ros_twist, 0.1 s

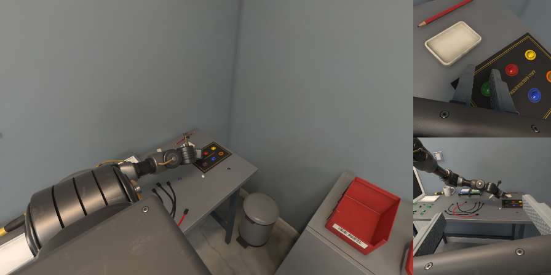R 482 -114 412, -20 98 -7, 97 21 15, 110. L 509 676 47, 55 56 -62, 72 -70 1, 22. Camera 105 67 709, 50 61 -61, 78 -63 0

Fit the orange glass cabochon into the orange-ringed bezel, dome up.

right_twist: {linear: {x: 0.000, y: 0.000, z: 0.000}, angular: {x: 0.00, y: 0.00, z: 0.00}}
right_gripper: {position: 0.110}
left_twist: {linear: {x: -0.188, y: 0.014, z: -0.009}, angular: {x: 0.00, y: -0.02, z: 0.64}}
left_gripper: {position: 0.022}
